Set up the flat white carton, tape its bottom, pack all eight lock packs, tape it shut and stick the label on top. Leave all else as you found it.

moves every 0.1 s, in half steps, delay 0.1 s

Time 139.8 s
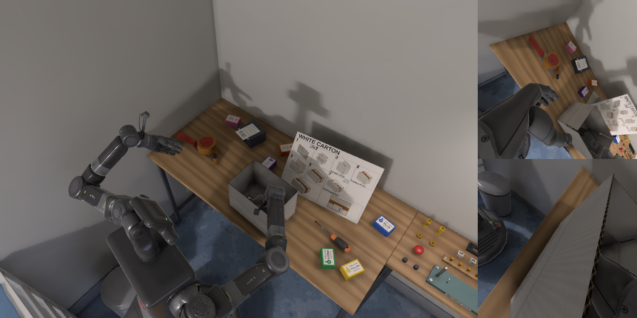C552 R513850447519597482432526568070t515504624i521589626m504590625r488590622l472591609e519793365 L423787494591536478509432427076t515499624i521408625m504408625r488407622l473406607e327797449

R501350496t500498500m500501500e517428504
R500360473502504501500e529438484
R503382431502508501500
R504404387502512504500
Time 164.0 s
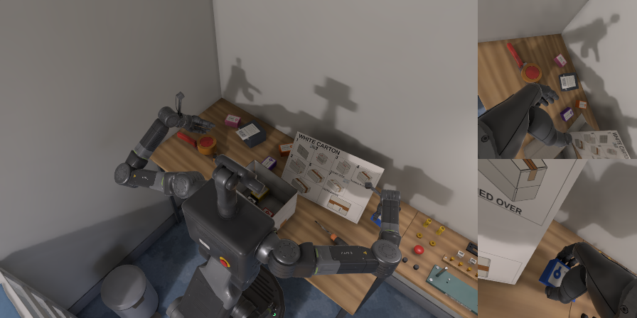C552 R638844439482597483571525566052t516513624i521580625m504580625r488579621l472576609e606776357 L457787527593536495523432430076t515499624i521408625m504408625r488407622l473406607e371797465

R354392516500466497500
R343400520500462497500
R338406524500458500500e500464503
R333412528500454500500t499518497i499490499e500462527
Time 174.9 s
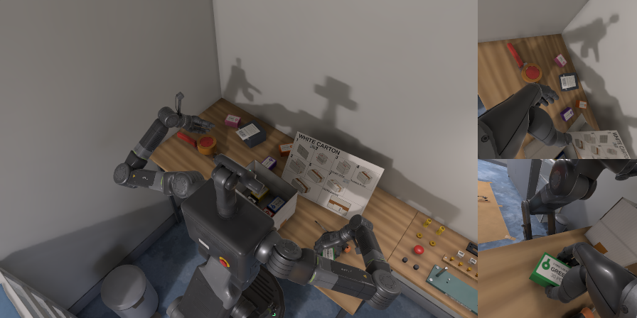C552 R580858399498598481400500509050t516514624i521578626m504578625r487578622l473590609e601788338 L457787527593536495523432430076t515499624i521408625m504408625r488407622l473406607e371796464

R432368547506510499500
R410374564506514499500
R400376578506516499500t499518498m501494499
R394382589506520499500e519472580
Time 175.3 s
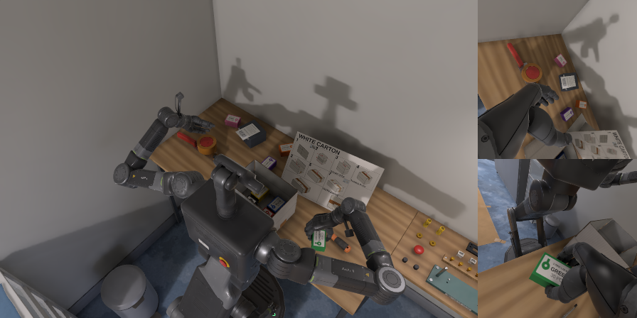C552 R564830411499599486402502517050t516514624i521578626m504578625r487578621l473590609e604780342 L456787527593536495523432430076t515499624i521408625m504408625r488407622l473406607e371796464

R394388596506524499500
R394396604506530499500
R391410611503532500500
R388432622502538501500e486458647
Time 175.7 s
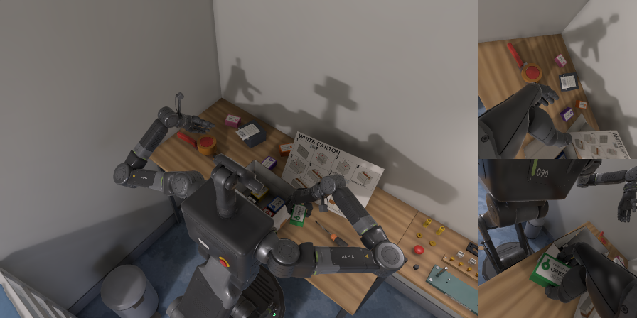C552 R543810430499599489406503534050t516513625i521578626m504578625r487578621l473590609e606773365 L456787527593536495523432430076t515499624i521408625m504408625r488407622l473406607e371796464

R384456628499540504500e471456651
R380486630498542506500
R374508628495542507500
R371528619494540508500e430494639
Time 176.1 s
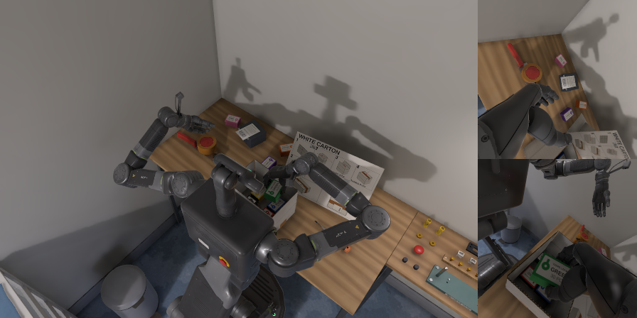C552 R519806454493599487418502558050t516513625i521578626m504578625r487578621l473590609e598767394 L456787527593536495523432430076t515499624i521408625m504408625r488407622l473406607e371796464

R374536607496536509500e419496627
R417530568498522506500
R466512530502510504500
R501504506
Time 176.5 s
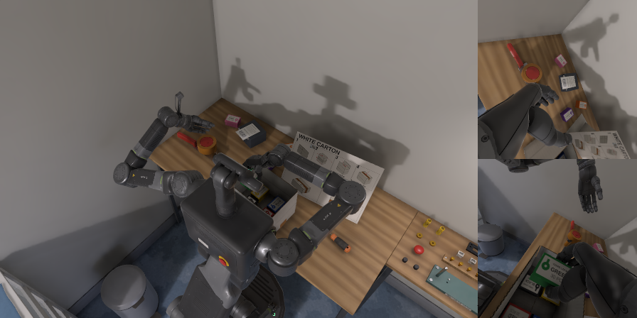C552 R500810469487598485428501570050t516513625i521578626m504578625r487578621l473590609e587766411 L456788528593536495522432430076t515499624i521408625m504408625r488407622l473406607e371796464

hold
hold
hold
hold
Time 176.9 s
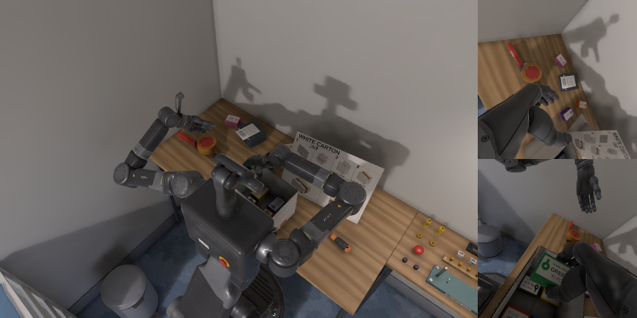C552 R501811469486598487429500570050t516513625i521578626m504578625r487578621l473590609e587767410 L457787527593536495523432430076t515499624i521408625m504408625r488407622l473406607e371796464

R500500500
hold
hold
R503498500
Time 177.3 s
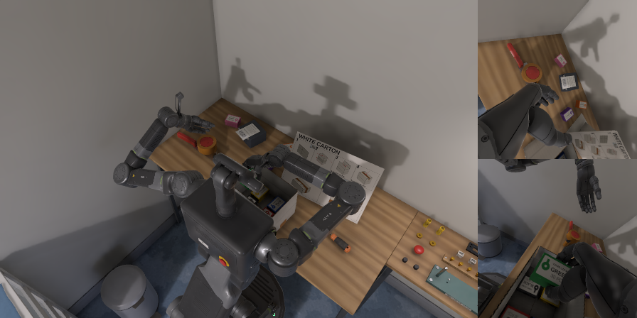C552 R501811469486598487429500570050t516513625i521578626m504578625r487578621l473590609e587767411 L456787527593536495523432430076t515499624i521408625m504408625r488407622l473406607e371796464

hold
hold
R498544499
R498590499
R496618495
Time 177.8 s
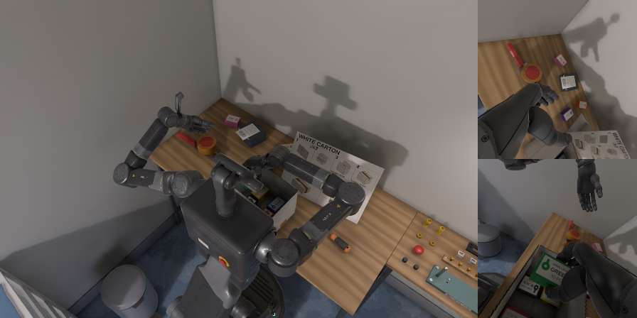C552 R501816469487598487429500570050t516513625i521578626m504578625r487578621l473590609e587768411 L456787527593536495522432430076t515499624i521408625m504408625r488407622l473406607e371796464

R496608495e493554503
R493596490
R491584489
R491574489t499518497r501498500
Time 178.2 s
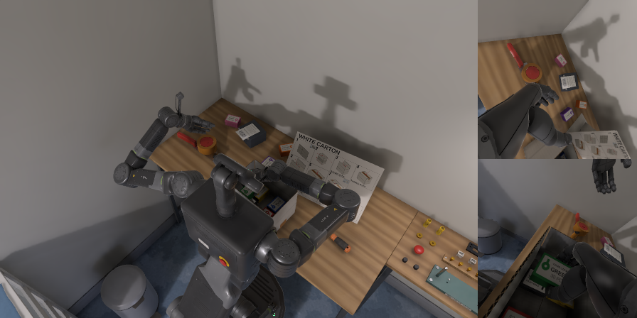C552 R499838468486598486429500570050t516513625i521578626m504578625r487578621l473590609e586782411 L456787527593536495523432430076t515499624i521408625m504408625r488407622l473406607e371796464

R494568491
R498560496
R500550497
R501530498
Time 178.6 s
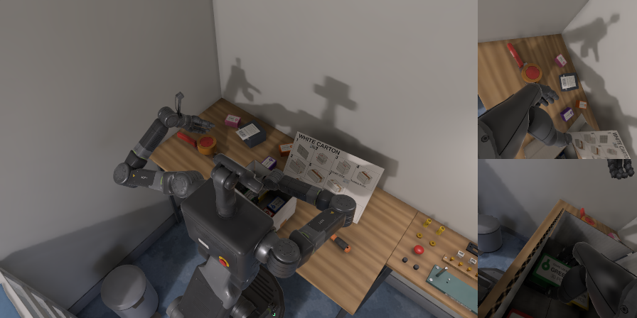C552 R498850467486598487429500570050t515513625i521578626m504578626r488578622l473590609e584789410 L456787527593536495523432430076t515499624i521408625m504408625r488407622l473406607e371796464

hold
R503500500
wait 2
Rt500509499i500496499m500497499r500499500
Rt500499500i500499500m500499500r500499500
Ri500501500m500501500r500501500l500501500
Rt500499500i500502500m500502500r500502500l500502499
Rt500499500i500502500m500503500r500503500l500503499
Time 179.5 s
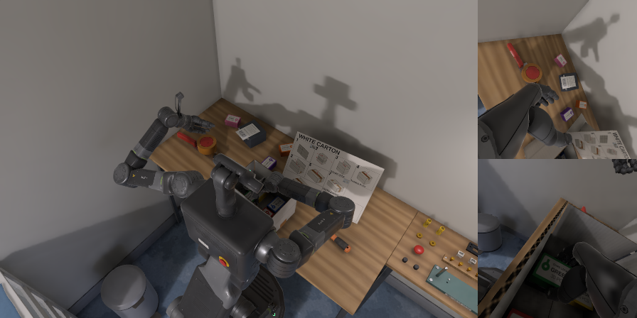C552 R498852467486598487429500570053t515511625i521579626m504579626r488579622l473590609e584790410 L456787527593536495523432430076t515499624i521408625m504408625r488407622l473406607e371796464

Rt500498500i500503500m500503500r500503500l500504499
Rt500494500i500507500m500507500r500508500l499507497
Rt500495500
Rt500497500l499503499
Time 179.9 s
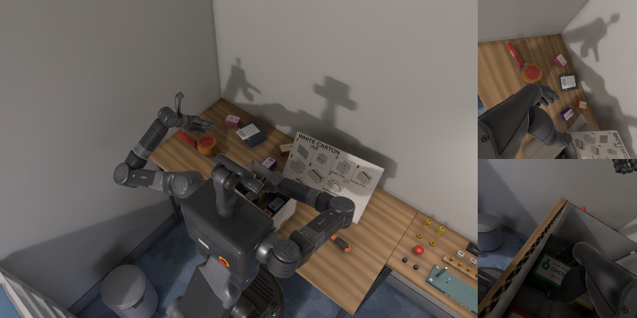C552 R498852467486598487429500570065t515507625i521586626m504586626r488587622l473593608e584790410 L456787527593536495523432430076t515499624i521408625m504408625r488407622l473406607e371796464

Rl499501500
hold
Rl500498501
Rl501497501
Rl501496501
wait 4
R502498497
hold
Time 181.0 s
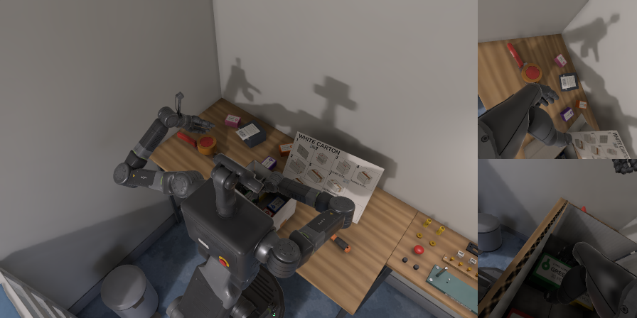C552 R498852467486598487429500570067t515506625i521587625m504587625r488588622l473590609e584790410 L456787527593536495523432430076t515499624i521408625m504408625r488407622l473406607e371796464

hold
hold
hold
Le511518505
Le521534512
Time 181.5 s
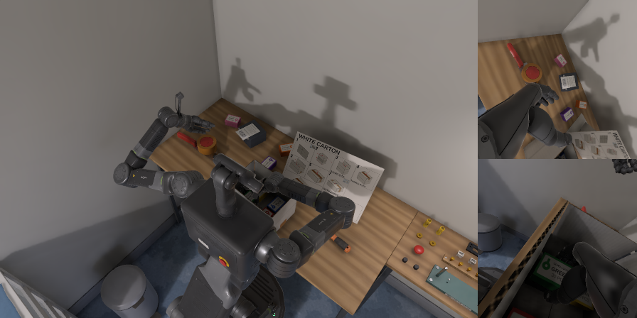C552 R498852466486598487429500570067t515506625i521587625m504587625r488588622l473590609e584790410 L456787527593536495523432430076t515499624i521408625m504408625r488407622l473406607e371797465

Le530544519
Le533546519
Le535546520
Le539546521
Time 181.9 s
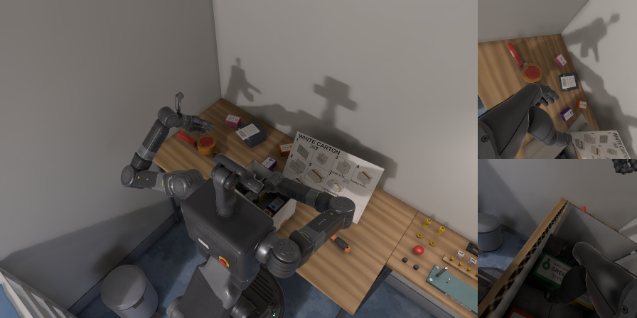C552 R498852466486598487429500570067t515506625i521587625m504587625r488588622l473590609e584790410 L456787527593536495523432430076t515499624i521408625m504408625r488407622l473406607e376803467

Le543546523
Le545544523
Le548542522
Le551540524
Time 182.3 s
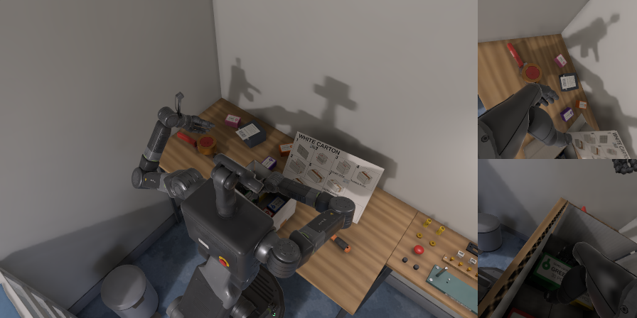C552 R498852466486598487429500570067t515506625i521587625m504587625r488588622l473590609e584790410 L456787527593536495522432430076t515499624i521408625m504408625r488407622l473406607e386814473

Le556538525
Le548530522
hold
hold
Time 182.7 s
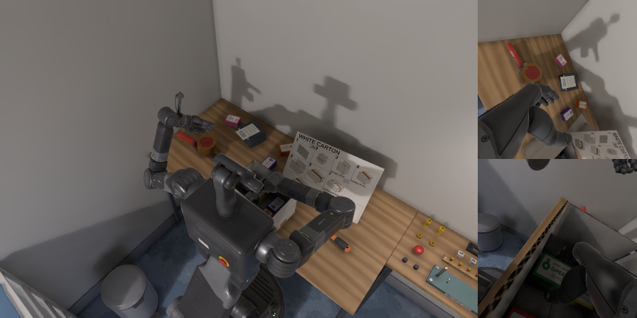C552 R498852466486598487429500570067t515506625i521587625m504587625r488588622l473590609e584790410 L456787527593536495523432430076t515499624i521408625m504408625r488407622l473406607e395819477

hold
R503450500
R504404501t500497500i500504500m500504500r500503500l500503499e507440510
R507374505t500496500i500505500m500505500r500505500l499504499e513420509
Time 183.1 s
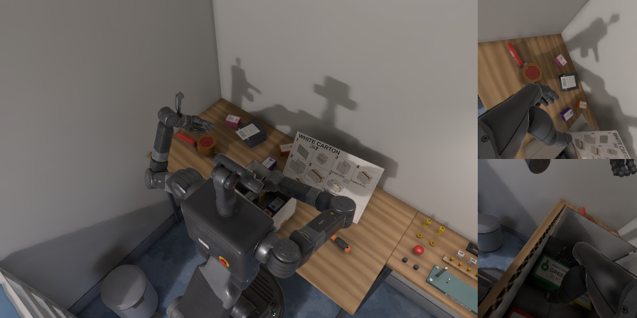C552 R498847467486598487429500570067t515506625i521587625m504588625r488588622l473590609e584789410 L456787527593536495523432430076t515499624i521408625m504408625r488407622l473406607e394819477

R508380506t500496500
R510386507l500501500
R510392507l500501500
R507430505
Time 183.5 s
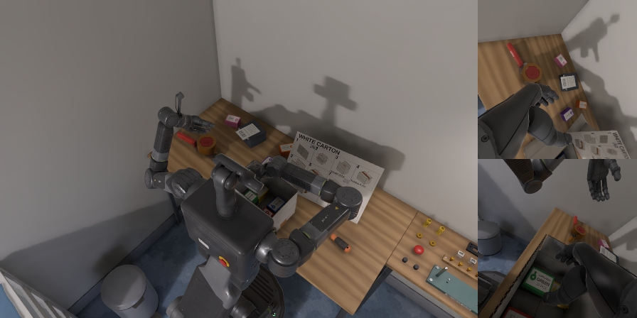C552 R500822468487598487429500570076t515501625i521592625m504592625r488593622l472594608e587773411 L456787527593536495523432430076t515499624i521408625m504408625r488407622l473406607e394819477

R504468501
hold
hold
hold
Re495514504
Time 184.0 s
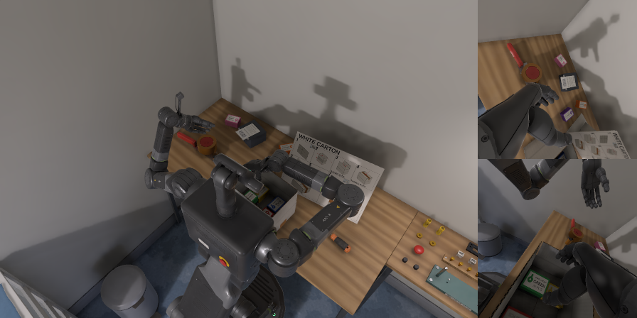C552 R500818468486598487429500570076t515501625i521592625m504592625r488593622l472593608e587771411 L456787527593536495523432430076t515499624i521408625m504408625r488407622l473406607e394819477

Re493548503
Re489576502
Re482592502
Re474592501
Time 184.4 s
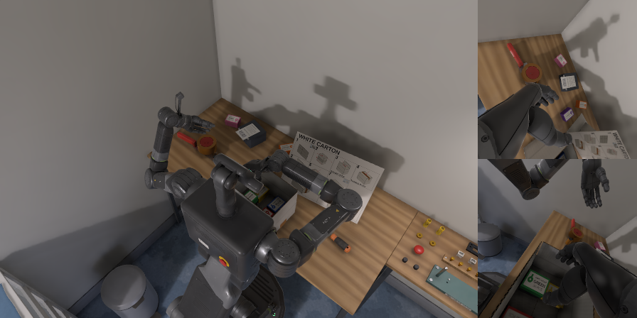C552 R500818468486598487429500570076t515501625i521592625m504592625r488593622l472593608e586783411 L456787527593536495523432430076t515499624i521408625m504408625r488407622l473406607e394819477

Re463596503
Re458592504
Re450586504
Re445580505
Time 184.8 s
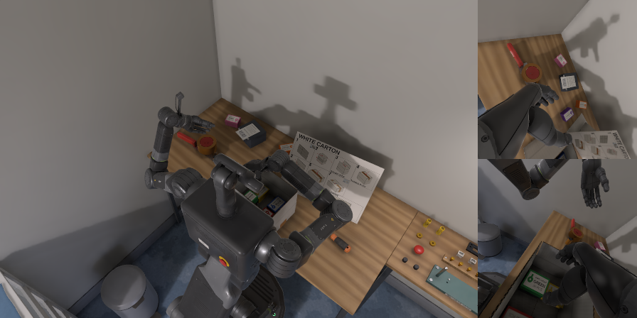C552 R500818468486598487429500570076t515501625i521592625m504592625r488593622l472593608e581797411 L456787527593536495523432430076t515499624i521408625m504408625r488407622l473406607e394819477

Re440572504
R501500498
Re479518505
hold
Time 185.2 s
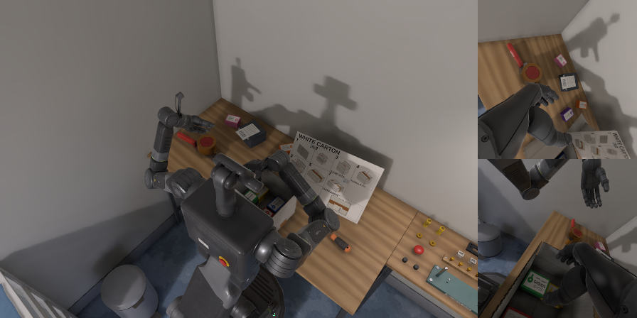C552 R500818469486598487429500570076t515501625i521592625m504592625r488593622l472593608e571811411 L456787527593536495523432430076t515499624i521408625m504408625r488407622l473406607e394819477

hold
hold
R561468487484516508500 L532522503519534504500e488500486
R620438473469534519500e575458453 L563546508538568505500e492504487
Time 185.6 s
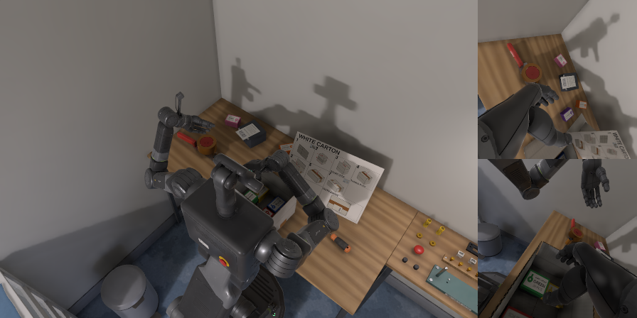C552 R502817468485598484430501572076t515501625i521592625m504592625r488593622l472593608e572811410 L458788527593537491519435427076t515499624i521408625m504408625r488407622l473406607e394819476

R665422456458552534500e598460418 L586564510549590508500e506506499
R669430439457558543500 L590562508551592507500
R667448415462566554500 L591562506551592507500
R658462396467572560500e549544321 L589562507553592506500
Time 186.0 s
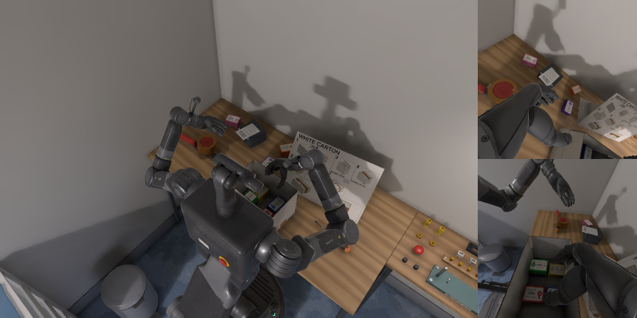C552 R533803457452583472460508591076t515501625i521592625m504592625r488593622l472593608e590807389 L474801528573550453470462413076t515499624i521408625m504408625r488407622l473406607e396819479

R645480377473580565500e524552284 L588562504553592506500
R630490369480584562500e499540261 L585560502553588506500e565486561
R609498379486578551500 L574550499545578505500e569490554
R582500399489564539500 L561540497538564505500
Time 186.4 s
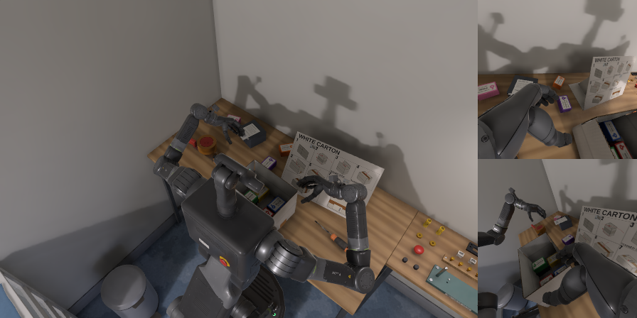C552 R557800435416554499508514599076t515501625i521592625m504592625r488593622l472593608e591815346 L488814528538570440425485435076t515499624i521408625m504408625r488407622l473406607e407816491

R568500411491558533500 L554536500534556504500
R564500418492556531500e438490357 L552536500532552503500
R565498419492558529500e421502380 L552536500529554504500
R565498419490560527500e411516402 L554538497531554505500
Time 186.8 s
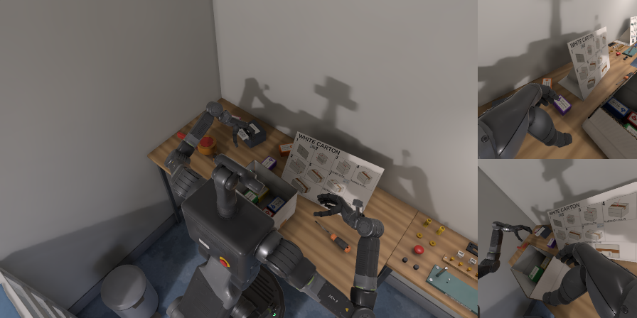C552 R570799420412536531541525588076t515501625i521592625m504592625r488593622l472593608e580813317 L497822528514583447407493465076t515499624i521408625m504408625r488407622l473406607e419814497

R572494414489566526500e402532427 L558540498534560504500
R584490403486576530500e397544448 L568548494541570505500
R602482391481590533500e408530454 L576556493545580505500
R614474385474598536500e439496454 L582562492550588506500
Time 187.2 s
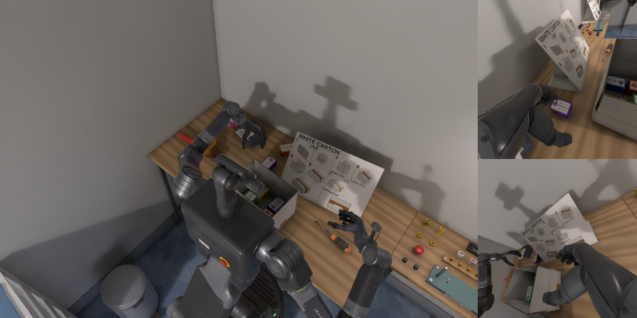C552 R586797403432526569572542555076t515501625i521592625m504592625r488593622l472593608e561819305 L509831528491594468401493508076t515499624i521408625m504408625r488407622l473406607e436812502

R622464391469598537500 L582564492551590507500
R629450398464598536500 L582564492553592506500
R619448416467586533500 L572560492545582505500
R577464451479554519500 L544536497529552504500
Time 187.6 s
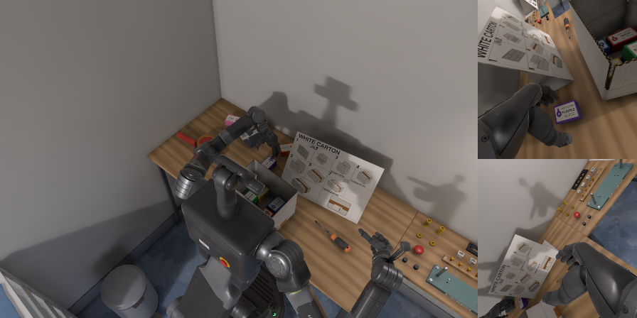C552 R609790386473531591577564501076t515501625i521592625m504592625r488593622l472593608e560812299 L523843528480598505418480554076t515499624i521408625m504408625r488407622l473406607e450810503

R530484482
L499500502
hold
hold
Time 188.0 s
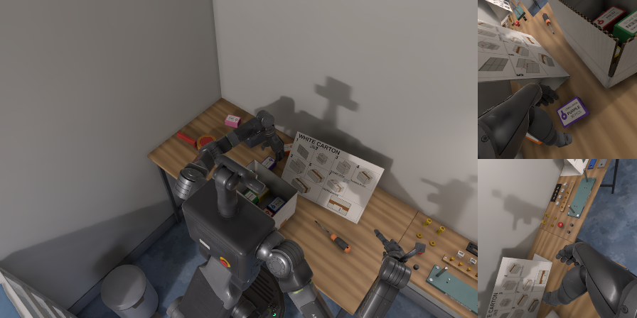C552 R616787382485536592572567485076t515501625i521592625m504592625r488593622l472593608e565805297 L527846528480596517427474564076t515499624i521408625m504408625r488407622l473406607e456809503

hold
hold
R498500503
hold
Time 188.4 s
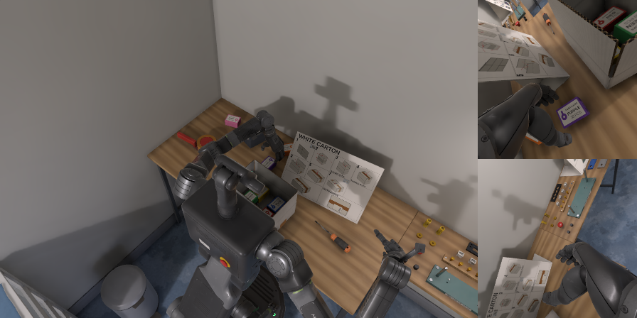C552 R616787382485536592572567485076t515501625i521592625m504592625r488593622l472593608e565805297 L527846528480596517427474563076t515499624i521408625m504408625r488407622l473406607e456809503

hold
hold
L499542502
L498582503t500497500i500503500m500503500r500502500l500502501
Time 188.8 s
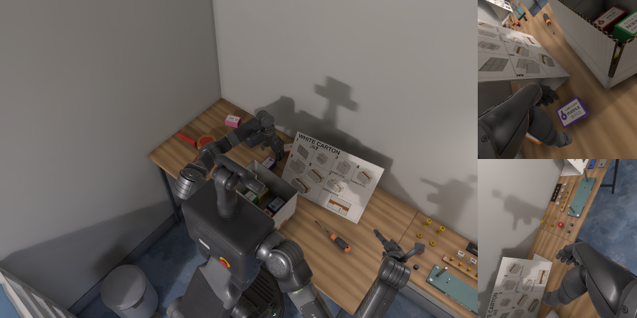C552 R616788382485536592572567485076t515501625i521592625m504592625r488593622l472593608e565805297 L527847528480597517427474563076t515499624i521408625m504408625r488407622l473406607e456810502

L496600502i500504501m500501500r500503500l500503501
L496578502t500490501i500507501m500503500
L498546499501502498500t500499500i500501500m500501500
L498520499
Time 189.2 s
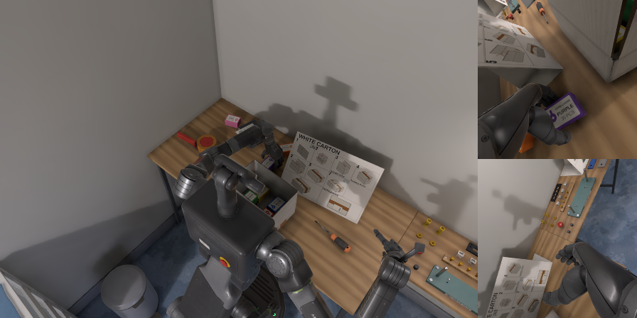C552 R616788382485536592572567485076t515501625i521592625m504592625r488593622l472593608e565805297 L526864528480597517427474564065t515492625i521414626m504411625r488410622l473409608e455815499

Li500497500
Lt500499500i500503500m500503500r500502500l500505501
R499498502 Lt500496500i500505500m500505500r500505500l500507501
Lm500505500l500506500
Lt500496500i500505500m500505500r500505500l500504500
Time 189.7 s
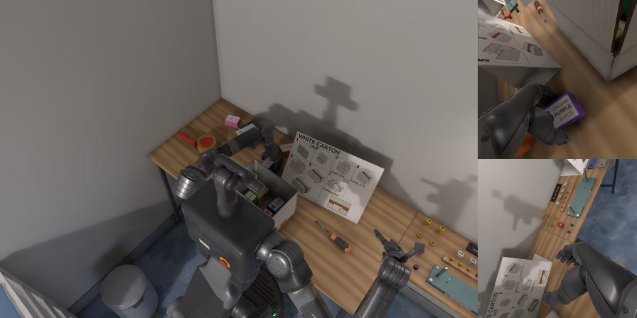C552 R616788382485536592572567485076t515501625i521592625m504592625r488593622l472593608e565805297 L526864528481597517428474564063t515493625i521415625m504414625r488413622l473415609e455815499

Lt500496500i500505500m500505500r500505500l500504500
Lt500496500i500505500m500505500r500505500l500505500
Lt500496500i500501500m500505500r500505500l500505500
Lt500498500i500501500m500501500r500506500
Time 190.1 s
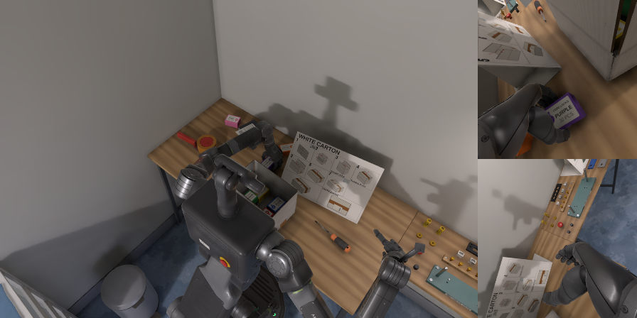C552 R616788382485536592572567485076t515501625i521592625m504592625r488593622l472593608e565805297 L526864528481597517428474564056t515490625i521419625m504419626r488419622l473421609e455815499

Lt500491499i500505499m500502499l500501500
Lt500484498i499508499m500503499r500502500
Lt500482498i499509499m500504499r500502499
Lt500481498i500510499m500506499r500503499l500501500
